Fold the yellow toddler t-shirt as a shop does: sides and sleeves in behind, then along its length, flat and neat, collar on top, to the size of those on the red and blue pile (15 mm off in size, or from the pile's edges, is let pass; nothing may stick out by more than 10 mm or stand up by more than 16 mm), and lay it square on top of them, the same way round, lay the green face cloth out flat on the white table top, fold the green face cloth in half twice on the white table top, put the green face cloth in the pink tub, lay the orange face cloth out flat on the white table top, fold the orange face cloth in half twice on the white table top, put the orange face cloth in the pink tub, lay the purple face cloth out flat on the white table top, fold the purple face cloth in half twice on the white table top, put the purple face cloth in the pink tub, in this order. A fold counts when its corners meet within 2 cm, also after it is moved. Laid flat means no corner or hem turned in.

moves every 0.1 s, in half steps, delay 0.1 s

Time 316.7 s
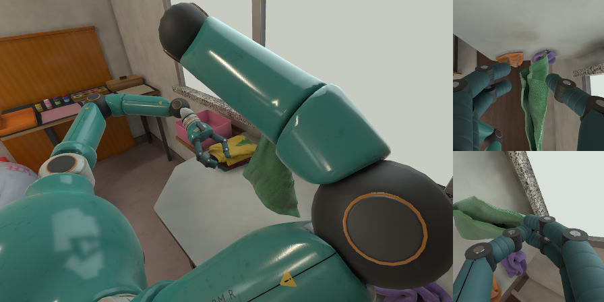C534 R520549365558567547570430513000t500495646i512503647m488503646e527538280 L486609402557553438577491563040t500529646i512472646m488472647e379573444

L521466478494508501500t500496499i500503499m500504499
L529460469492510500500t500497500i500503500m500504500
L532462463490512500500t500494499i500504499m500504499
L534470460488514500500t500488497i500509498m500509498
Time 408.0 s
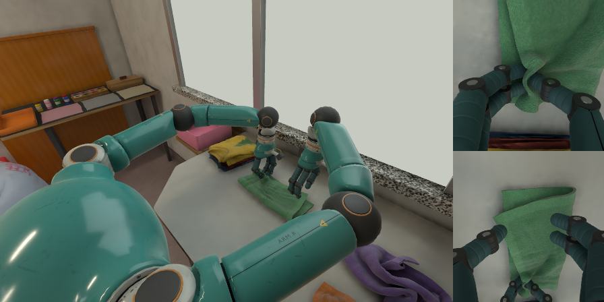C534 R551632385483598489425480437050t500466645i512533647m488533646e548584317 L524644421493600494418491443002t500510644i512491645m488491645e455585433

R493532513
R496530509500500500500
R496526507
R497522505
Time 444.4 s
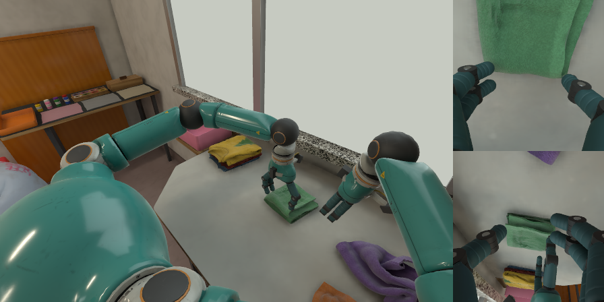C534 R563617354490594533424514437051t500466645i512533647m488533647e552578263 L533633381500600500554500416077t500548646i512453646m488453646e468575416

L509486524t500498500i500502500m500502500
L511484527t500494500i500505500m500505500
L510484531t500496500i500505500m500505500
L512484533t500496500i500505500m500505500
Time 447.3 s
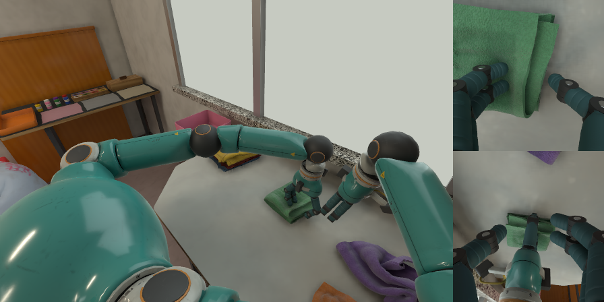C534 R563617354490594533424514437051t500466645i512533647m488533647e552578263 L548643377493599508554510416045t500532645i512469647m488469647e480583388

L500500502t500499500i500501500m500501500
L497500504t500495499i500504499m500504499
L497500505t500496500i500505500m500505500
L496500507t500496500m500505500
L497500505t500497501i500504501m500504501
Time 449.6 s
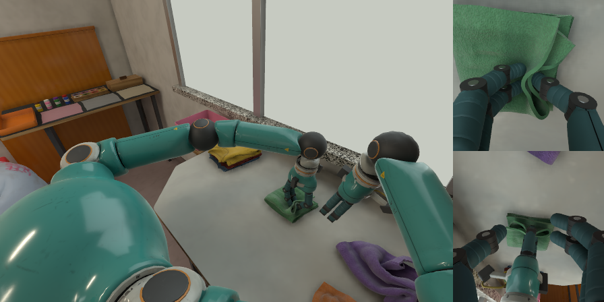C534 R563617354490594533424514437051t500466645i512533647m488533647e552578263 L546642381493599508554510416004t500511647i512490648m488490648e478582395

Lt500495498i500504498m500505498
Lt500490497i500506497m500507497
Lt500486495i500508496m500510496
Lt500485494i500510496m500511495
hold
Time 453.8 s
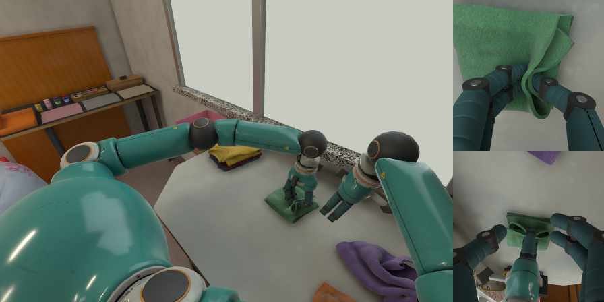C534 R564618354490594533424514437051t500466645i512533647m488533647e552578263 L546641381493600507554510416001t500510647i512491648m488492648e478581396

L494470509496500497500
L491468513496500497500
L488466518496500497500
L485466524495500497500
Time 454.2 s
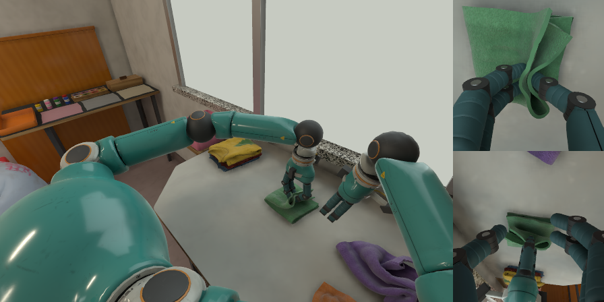C534 R564617354490594533424514437051t500466645i512533647m488533647e552578263 L545634383496600505554506416001t500510647i512491648m488492648e476577401

L482468529495500497500
L479470533495500497500i500510496
L476474538495500497500
L473476542495500497500
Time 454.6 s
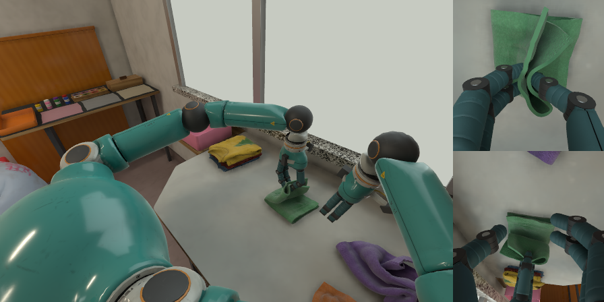C534 R564617354490594533424514437051t500466645i512533647m488533647e552578263 L541627389499600501554502416001t500510647i512492648m488492648e471573410

L473482546495500497500
L472488547495500497500
L470496549495500497500
L470500547495500497500
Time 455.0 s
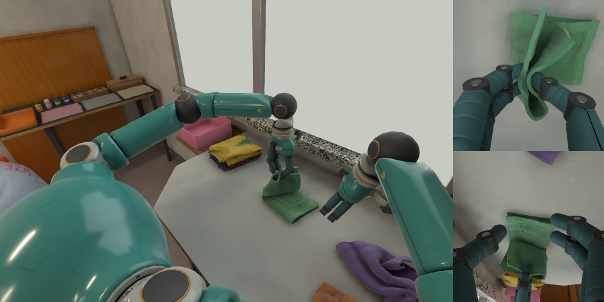C534 R564617354490594533424514437051t500466645i512533647m488533647e552578263 L535623398502600497554497416001t500510647i512492648m488492648e463572422

L473506546495500495500
L473512544497500495500e459502541
L476520540496500497500
L479522535495500497500
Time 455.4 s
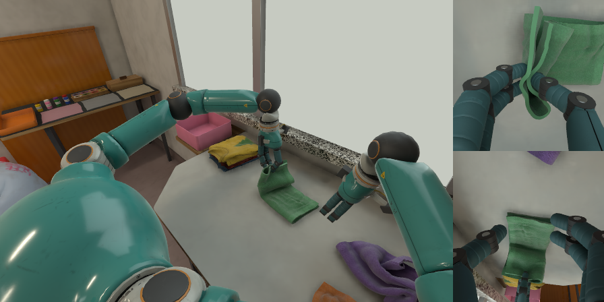C534 R564618354490594533424514437051t500466645i512533647m488533647e552579263 L528625408505600494554492416001t500510647i512492648m488492648e454573432

L482524529495500497500
L485526526495500497500
L488528520495500497500
L491530516496500497500
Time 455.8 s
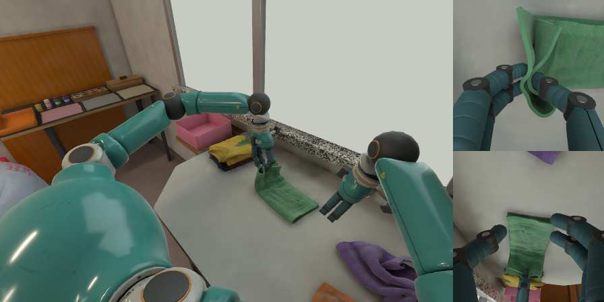C534 R564617354490594533424514437051t500466645i512533647m488533647e552579263 L524630415508599490554487416001t500510647i512492647m488492648e448576438

L494528511496500497500
L495526507496500497500
L497522505
L497520504498500498500
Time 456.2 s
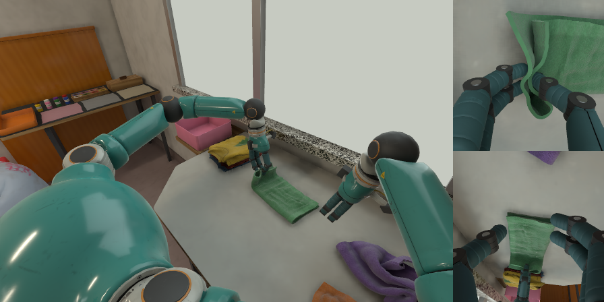C534 R564617354490594533424514437051t500466645i512533647m488533647e552579263 L522636417510599487553484417001t500510647i512492647m488492648e444580441

L500512500
hold
hold
hold
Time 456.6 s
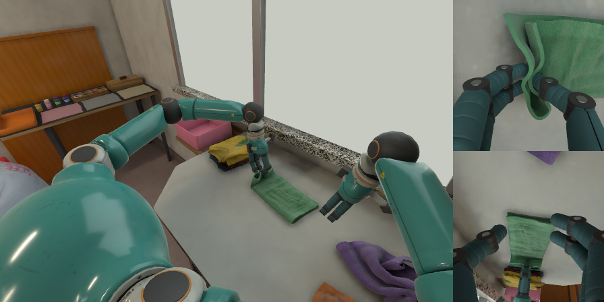C534 R564618354490594533424514437051t500466645i512533647m488533647e552579263 L522639417511598487553483417001t500510647i512492647m488492648e444581442

L498502502t500488494i500508496m500509496
L497504505502500502500t500493496i500504497m500505497
L496504507504500503500t500502498i500497499m500497499
L497504505t500501499
L497504504502500502500t500507499i500492500m500492499
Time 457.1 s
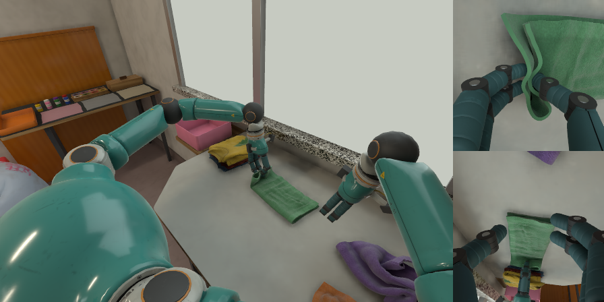C534 R564618354490594533424514437051t500466645i512533647m488533647e552579263 L522639418510599488553484417003t500511646i512491647m488491647e444581442

L497504504504500503500t500505499i500494500
L497504504t500507500i500493500m500492500
L497504505502500502500m500496500
L496504507502500502500t500504500i500495500m500496500
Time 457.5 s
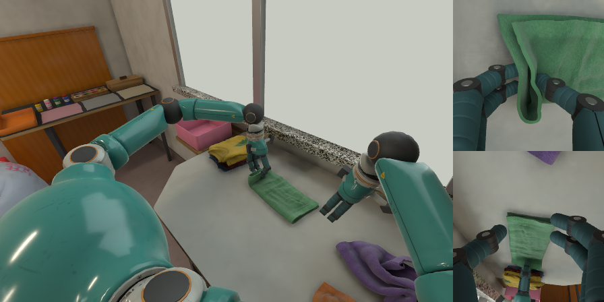C534 R564618354490594533424514437051t500466645i512533647m488533647e552579263 L521640419508599490553487416016t500517645i512484646m488484646e444581442

L497504505504500503500t500504500i500495500m500496500
L497504505t500504500m500496500
L497502505502500500500t500504500i500496500m500495500
L497502505504500503500t500504500i500496500
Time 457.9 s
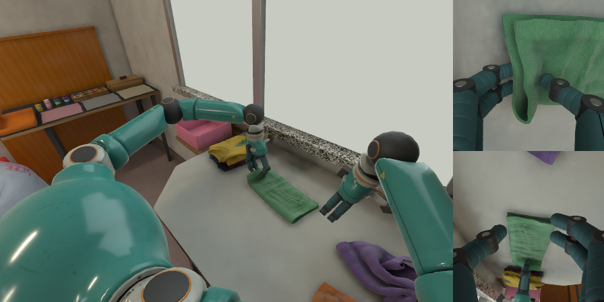C534 R564617354490594533424514437051t500466645i512533647m488533647e552579263 L520641420507599491554489416026t500522645i512479646m488479646e444581441

L497504505t500504500i500496500m500496500
L497504504502500502500t500504500i500496500m500496500
L497502505502500500500t500504500i500496500m500496500
L497502505504500501500t500504500i500496500m500496500
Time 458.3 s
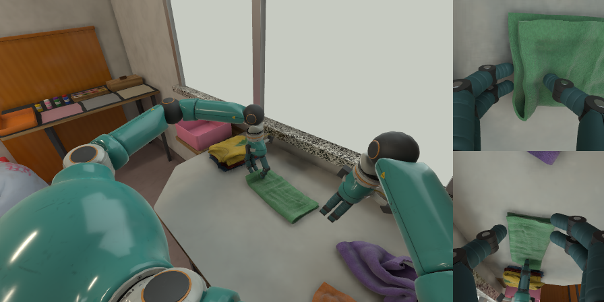C534 R564618354490594533424514437051t500466645i512533647m488533647e552579263 L519642422505600493554491416035t500527645i512474646m488475646e444581441

L497502505504500503500t500504500i500496500m500496500
L497504504t500504500i500496500m500496500
L497500504502498502500
R499502504498494498500 L497488504502494502500
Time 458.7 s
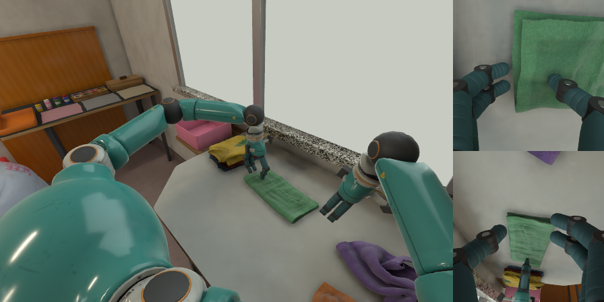C534 R564618354490594533424514437051t500466645i512533647m488533647e552579263 L519642423504600495554494416044t500531645i512470647m488470646e444581441

R499502506498488498500t500501500i500499500m500499500 L500474498500492500500
R496504507498486498500i500499500e503496515 L501466496500488500500
R496504509499484496500i500499500 L501464496500486502500
R496504511497482495500i500501500 L501464496500486502500
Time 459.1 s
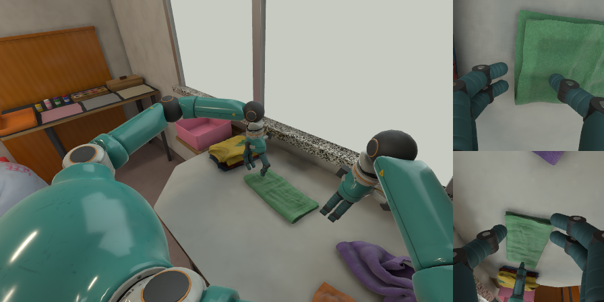C534 R563618355489594531429514431050t500466645i512533647m488533647e552579265 L518638423503600496559495419047t500533645i512468647m488469646e444579441

R498506512497480495500i500500501 L499466496500484500500
R497504514497478495500i500500501 L496472497498480498500
R495506513497476493500i500499500 L495478497496476497500
R495506515497476493500 L493480496495474497500
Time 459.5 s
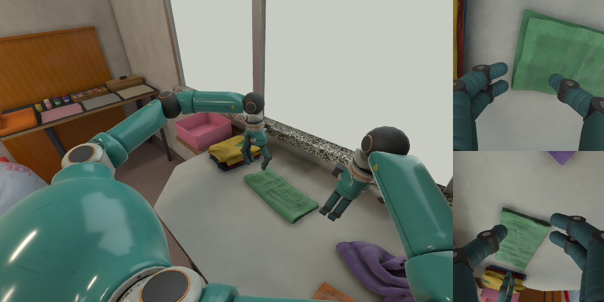C534 R562619357488595527441515421049t500466645i512533647m488533647e554580269 L518631422504600496569494428047t500533645i512468647m488469646e444575441

R495506515497476493500 L493482496495472497500
R495506515495474493500 L490482498493470496500
R495506515495472493500 L488482498493470495500
R495506517497472495500 L488482498493470495500
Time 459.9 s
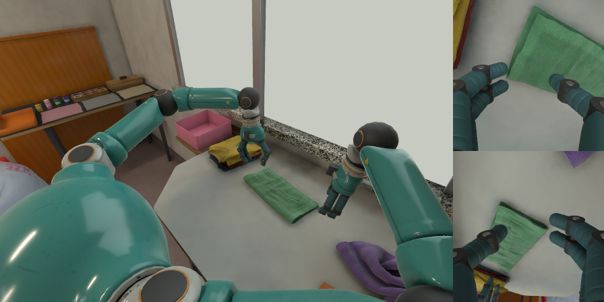C534 R561620360488597522458516411049t500466645i512532647m488533647e554581275 L517626421508599493582489444047t500533645i512468647m488469646e440573442

R495508517497472495500t500501500i500499500 L486484497493468495500e473486511
R495508515495472493500i500500499m500499500 L484484497493468495500
R493506517496472491500i500500499 L482484496495468495500
R495506517497472493500i500501500 L480484496493468495500
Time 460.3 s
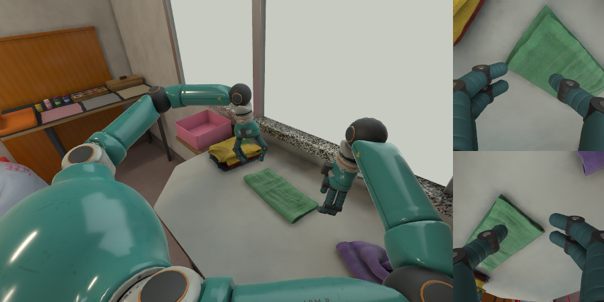C534 R560622364488598517478514403048t500467645i512531647m488533647e555582282 L514623420514598490593483466047t500533645i512468647m488469646e434571445

R495508517497472493500i500500501 L478488498493468496500
R495508517495472493500 L478490500493468496500
R495506517495472493500i500499500 L478488498493468495500
R493506517497472493500e498492522 L476490497493470495500
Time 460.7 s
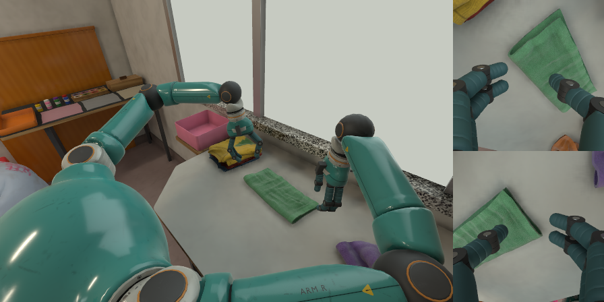C534 R559623367490599511500512401048t500467645i512532647m488532647e555583288 L509620420521597490597478491047t500533645i512468647m488469646e427569448

R493506515497474493500t500501500i500499500e498494522 L474492499495470495500
R495506515497474493500m500499500 L472494498495470497500
R495508513495474495500 L474494499493470496500
R495506513495476495500 L473494501495472497500
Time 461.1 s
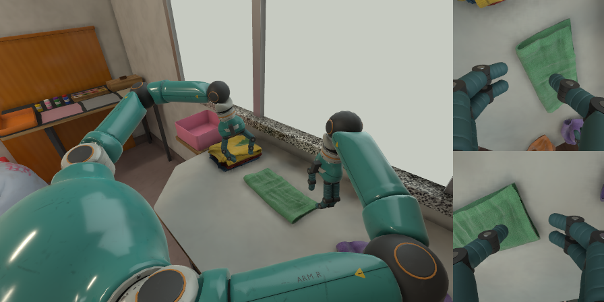C534 R557625371493599507521509403047t500468645i512531647m488532647e554582293 L504618419527596491596475514047t500533645i512468647m488469646e419568450

R495506515497476493500 L471496500495474495500
R495506513499478494500 L474496499495476495500
R496506511497480495500 L474498499495478497500
R496504511497482495500 L476498499495478497500
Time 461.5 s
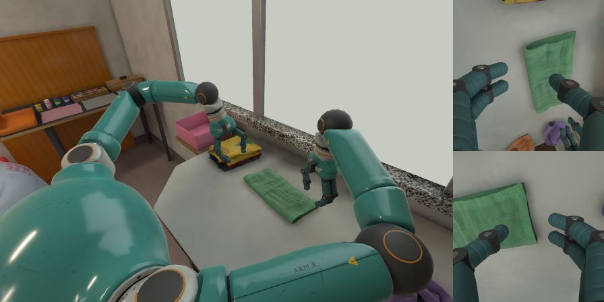C534 R556626374496600504539505408046t500468645i512531647m488531647e554582298 L498617419532595493590472534047t500533645i512468647m488469646e411567451

R496504511499482496500 L477500502496480497500
R496504509499484496500 L479500502496482497500
R496504507498486498500 L482500500496486499500
L488500500498492500500
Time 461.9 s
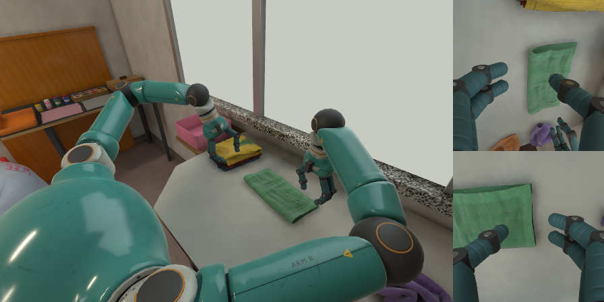C534 R556627376499600501551501414046t500468645i512531647m488531647e553583301 L493616419535593496583471549047t500533645i512468647m488469646e405567452

hold
hold
hold
R496510499
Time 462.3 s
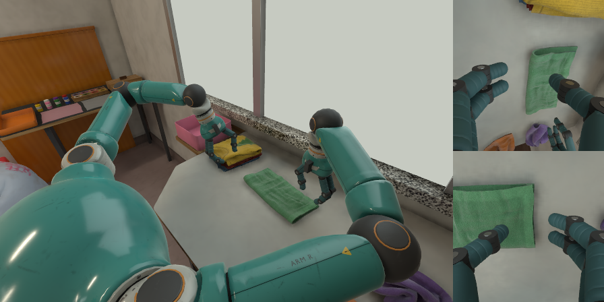C534 R555627376499600501554501416046t500468645i512531647m488531647e553583302 L492616419536593496581471552047t500533645i512468647m488469646e403567452

R490520498504500503500
R488528498505500503500
R488532498505500503500
R488536500505500505500
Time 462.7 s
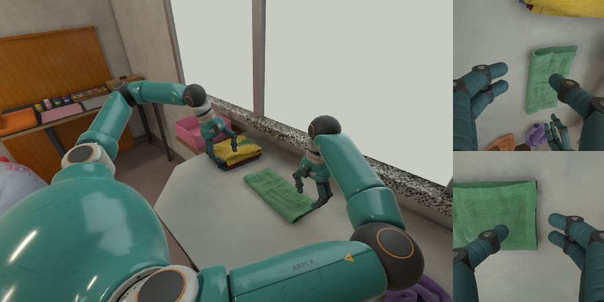C534 R553632376498600504554504416046t500468645i512531647m488531647e554585300 L492616419536593496581472552047t500533645i512468647m488469646e403567452

R490540500505500505500
R494538499505500505500
R498536500
R498532500
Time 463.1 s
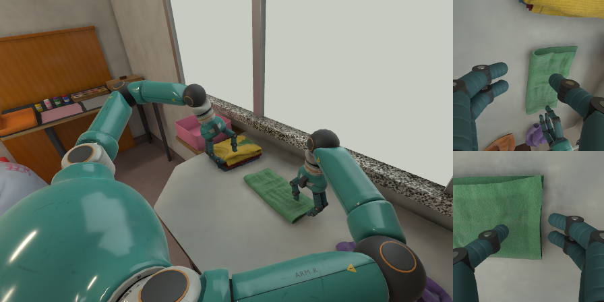C534 R551640376494600507554509416046t500468645i512531647m488531647e554589297 L492616419536593496581472552047t500533645i512468647m488469646e403567452

R498526500
R500514500
hold
hold
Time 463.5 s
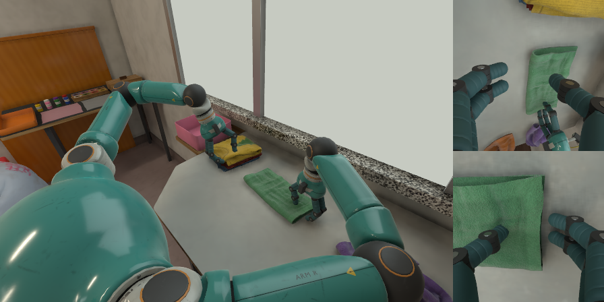C534 R551645376494600507554509416046t500468645i512531647m488531647e554592297 L492616419536593496581472552047t500533645i512468647m488469646e403567452

hold
R497502504t500502500i500498500m500499500
R497502505t500505499i500496499m500496499
R497502505t500505500i500495500m500495500
R497500505t500505500i500495500m500495500
R497500505t500504500i500495500m500496500
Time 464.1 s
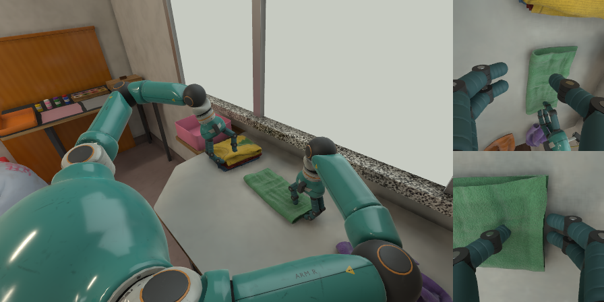C534 R551645377494600507554509416040t500472645i512528646m488528646e554592297 L492616419536593496581472552047t500533645i512468647m488469646e403567452

R497500505t500504500i500495500m500496500
R495500505t500504500i500495500m500496500
R495500505t500504500i500495500m500496500
R497500505t500504500i500495500m500496500
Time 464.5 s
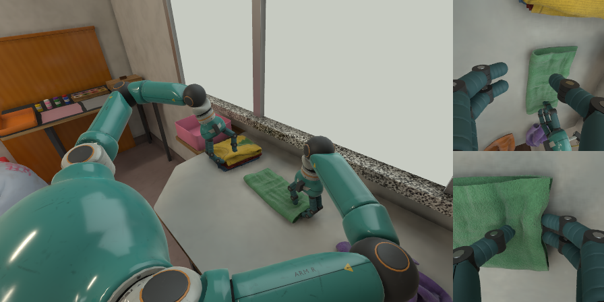C534 R550645378494600507554509416030t500476645i512522647m488524646e554592299 L492616419536593496581472552047t500533645i512468647m488469646e403567452

R497500505t500504500i500495500m500496500
R497500505t500504500i500495500m500496500
R497500505t500504500i500495500m500496500
Rt500504500m500496500
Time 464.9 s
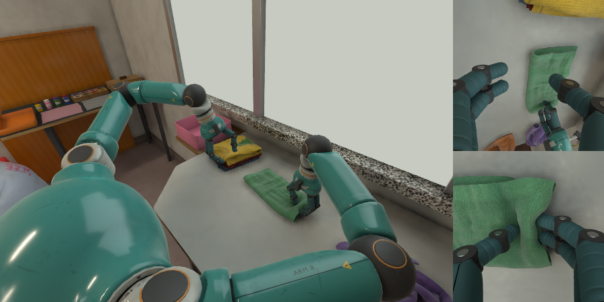C534 R549645379494600507554509416020t500481645i512517647m488520646e554592300 L492616419536593496581472552047t500533645i512468647m488469646e403567452

Rm500496500
Ri500497499m500499500
R500502502t500506498i500494498m500496499
Rt500510496i500490496m500493497
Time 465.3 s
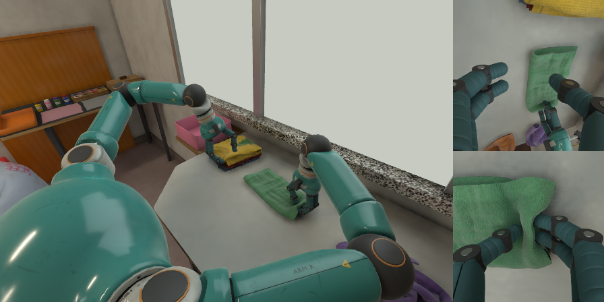C534 R549645380494600507554509416014t500484645i512515647m488516646e554592300 L492616419536593496581472552047t500533645i512468647m488469646e403567452

Rt500510496i500491497m500493497
R500500500m500494498
hold
hold
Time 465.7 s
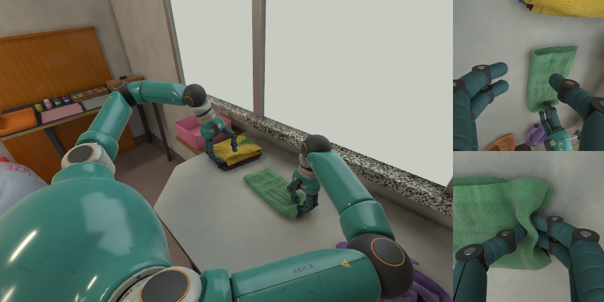C534 R549645380494600507554509416003t500490643i512509645m488511644e554593301 L492616419536593496581472552047t500533645i512468647m488469646e403567452

Rt500506498i500495498
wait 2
R500490502i500494498m500496499
R498478502498500498500
R497470504
R497468505498500500500
